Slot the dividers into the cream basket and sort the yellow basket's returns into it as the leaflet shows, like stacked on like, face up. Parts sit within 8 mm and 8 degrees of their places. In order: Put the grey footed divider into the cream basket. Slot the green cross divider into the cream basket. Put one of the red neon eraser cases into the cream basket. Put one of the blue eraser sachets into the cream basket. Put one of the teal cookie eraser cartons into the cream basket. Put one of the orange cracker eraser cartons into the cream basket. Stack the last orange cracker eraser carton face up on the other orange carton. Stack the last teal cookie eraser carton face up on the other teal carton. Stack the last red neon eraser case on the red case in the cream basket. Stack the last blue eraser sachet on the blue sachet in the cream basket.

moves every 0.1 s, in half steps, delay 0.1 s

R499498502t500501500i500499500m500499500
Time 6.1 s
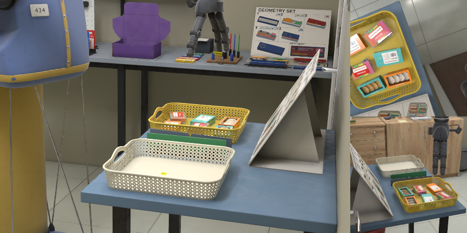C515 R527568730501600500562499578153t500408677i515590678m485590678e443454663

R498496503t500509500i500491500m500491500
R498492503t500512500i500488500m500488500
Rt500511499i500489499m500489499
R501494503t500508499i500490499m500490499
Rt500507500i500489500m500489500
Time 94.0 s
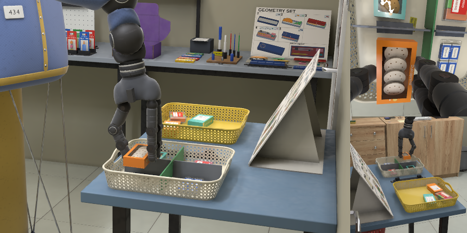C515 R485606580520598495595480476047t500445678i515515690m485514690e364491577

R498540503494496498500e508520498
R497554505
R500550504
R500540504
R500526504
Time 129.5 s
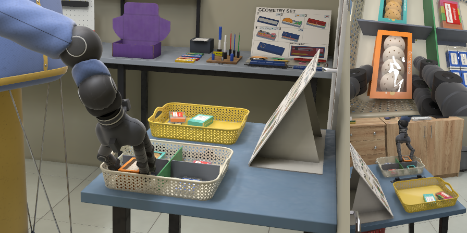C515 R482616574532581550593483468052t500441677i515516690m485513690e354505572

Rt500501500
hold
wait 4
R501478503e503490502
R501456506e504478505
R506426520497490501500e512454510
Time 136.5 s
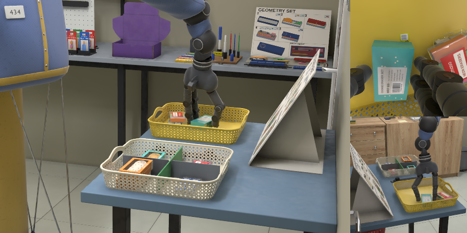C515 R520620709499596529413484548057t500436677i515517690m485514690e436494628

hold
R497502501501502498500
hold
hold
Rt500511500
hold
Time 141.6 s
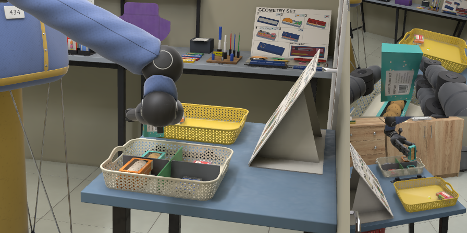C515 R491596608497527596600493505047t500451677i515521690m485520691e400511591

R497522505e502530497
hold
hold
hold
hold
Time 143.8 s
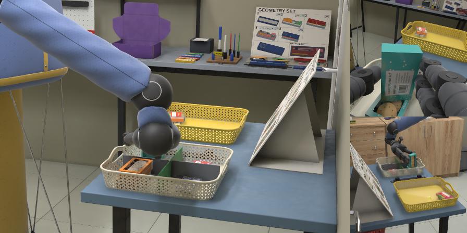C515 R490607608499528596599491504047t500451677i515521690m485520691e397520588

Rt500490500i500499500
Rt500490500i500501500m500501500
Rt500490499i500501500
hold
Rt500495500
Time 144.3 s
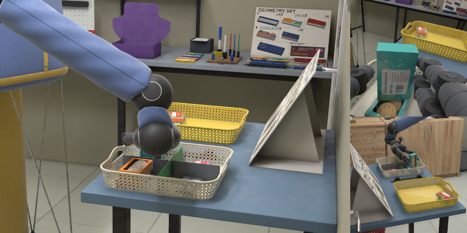C515 R490607608499528596599491504060t500437676i515521690m485516690e397520588

hold
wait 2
R505494496
R509490487e512508508
R507482471494500498500e507494504
R499474461484500495500t500501500e502472501
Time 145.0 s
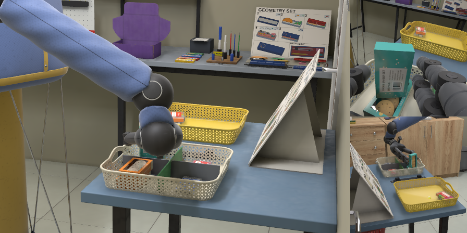C515 R491606605499529596599490504061t500435677i515521690m485516690e398519589

R499464480467500488500e481436492
R496458509450500485500
R494454527440498483500
R492458531439498484500
R495460533437500483500
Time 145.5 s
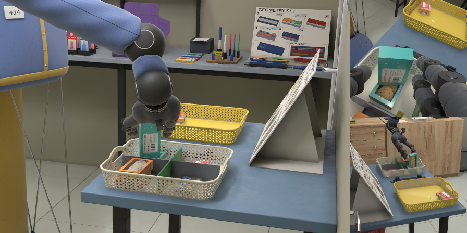C515 R491597606505569572597480512061t500435677i515521690m485516690e382497583

R497462534434500484500
R496460536432502484500e447412504
R496464540429502485500e464408515
R494474542427502484500e486416525
R493488541427502484500e509422534
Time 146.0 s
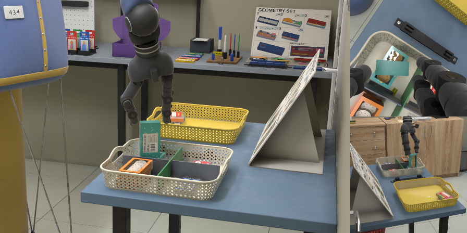C515 R490590613518595525594476523061t500435677i515521690m485516690e369475584

R491502540426504485500e540418552
R491512537428506487500e573420571
R491518537429506488500e600436581
R489520531438504489500e610460583
R492518528446504491500
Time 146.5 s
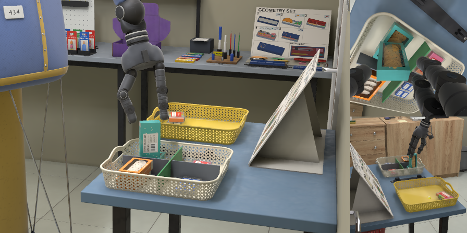C515 R488593620530589466593482532061t500435677i515521690m485516690e387457601

R492518523451506492500
R492518523455506492500
R493518522458504494500
R496516521460506496500e624520614
R497514519463506495500e617528614
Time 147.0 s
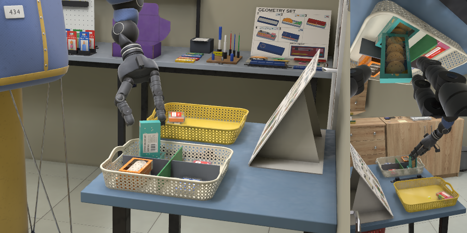C515 R486598625533566432593488535061t500435677i515521690m485516690e416456626

R496510517467504495500e598534599
R496508509481504497500e562528562
Re529518526
R499500502497502501500
hold
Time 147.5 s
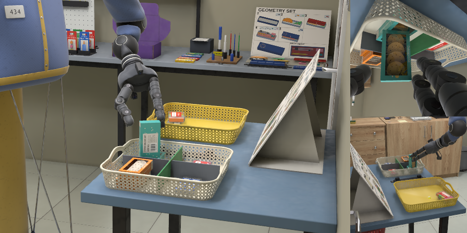C515 R486599626533557425593491534061t500435677i515521690m485516690e429460640

R501498503
R506504494500504500500e507500512
R511512483500506500500e515496531
R512518477497506501500e516504520
R512518474e508518495
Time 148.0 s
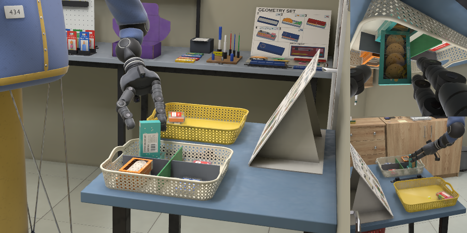C515 R488602622530556423595491531061t500435677i515521690m485516690e432460645

R510520473500502500500e500522478
R509516475e499518480
R506508487
hold
hold
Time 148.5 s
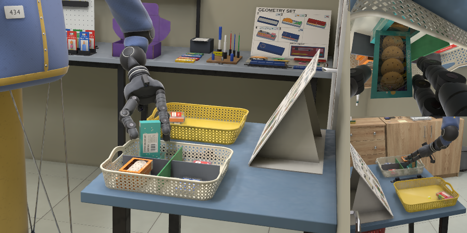C515 R490606618530556423595491531061t500435677i515521690m485516690e432463642

hold
Rt500510500
Rt500511500
Rt500511500
Rt500511500
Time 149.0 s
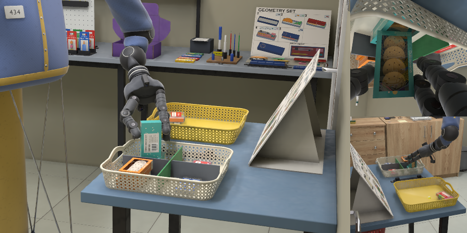C515 R490606618530556423595491531053t500444677i515521690m485517690e432463642

Rt500512499
Rt500512499
Rt500512499
Rt500512499
Rt500512499
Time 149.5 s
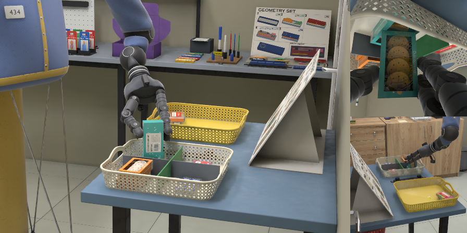C515 R490606618530556423595491531049t500451677i515521690m485522691e432463642

Rm500497500
hold
hold
R499478502502500501500
R499458502504502500500i500497500m500494499e470466483
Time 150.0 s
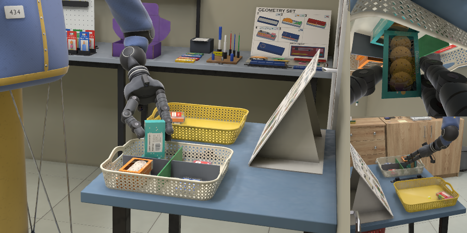C515 R490605618530557423595491531048t500454677i515523690m485525691e431462642

R499438494519508503500e435432465
R501432491537512505500t500507499e397422431
R500444486551516507500i500496499
R500468486558518506500m500495500
R500484481562520504500
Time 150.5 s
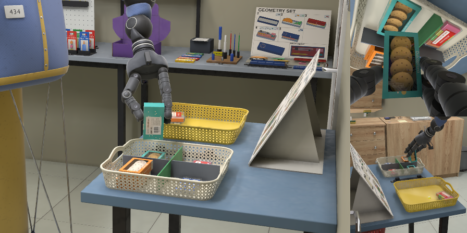C515 R489592615518583447598487514047t500454676i515524691m485525691e407448624

R503490481564520501500e388530382
R500492481568522499500e389546385
R499494480572522496500e389564385
R497498479571522493500e393582390
R497500479570522491500e394594398
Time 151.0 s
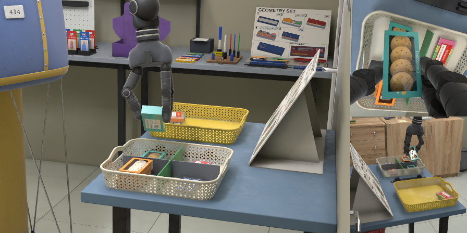C515 R489591611515599494598485488048t500454676i515524690m485525691e380459596

R496504481570522488500e397606405
R496510481567522484500e399616413
R496530481560520484500
R495556485551518483500
R495566492536512488500
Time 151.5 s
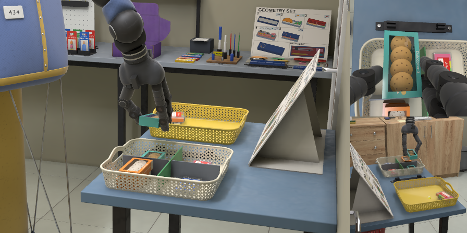C515 R489597607529586542592487463048t500454676i515524690m485525691e357487576

R496558495520506494500
R499538502508502495500e497538491
Re496518495
hold
R499498502500502500500
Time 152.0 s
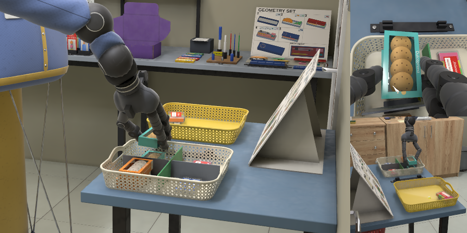C515 R488606606533581548590487459048t500454676i515524690m485525691e353496573

hold
hold
R501512503495492497500
R500526504492486495500
R498538503493488496500
